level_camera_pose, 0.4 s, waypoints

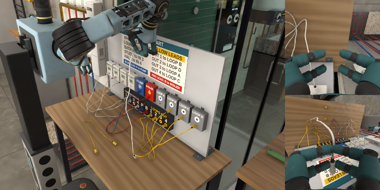R -7 305 896, -24 90 36, -58 -43 70, 0, tips 19 -5 108, 19 6 108, -19 11 107, -19 -11 107. L -397 680 1509, 3 100 2, -62 0 78, 24, tips 19 20 109, 19 -20 109, -19 -20 109, -19 20 109. Base. Camera 884, 0 49 87, 100 -1 0
R498576474476590536442457570000t500500500i500500500m500500500r500500500 L401670627503600502438500578024t500500500i500500500m500500500r500500500 B500500500

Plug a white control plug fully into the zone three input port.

R498565474476590536443457570000t500512489i500482483m500482484r500517484 Li500499500
